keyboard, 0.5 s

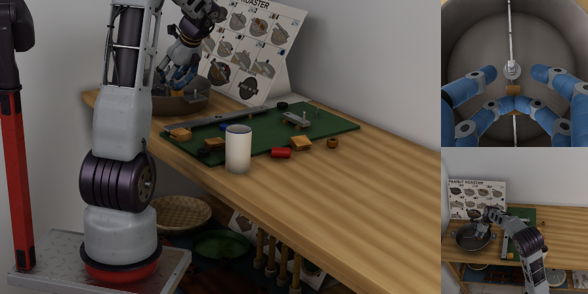R -116 585 1870, -30 87 39, 77 -2 64, 34, tips 18 -25 146, 18 25 147, -18 5 142, -18 -6 142. Camera 656, 1 38 92, 100 -2 0

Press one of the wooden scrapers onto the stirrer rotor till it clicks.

> d2 r12 s2 middle 0 6 4 ring 0 -5 3
